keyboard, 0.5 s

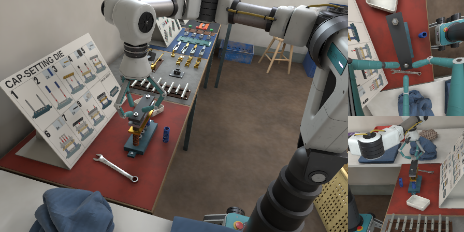R -76 459 595, 0 100 0, 54 0 -84, 36, tips 0 -25 167, 21 12 168, -21 12 168. Base. Camera 597, 6 60 80, 100 -9 0

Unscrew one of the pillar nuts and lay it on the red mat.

> d1 f1 w1 e2
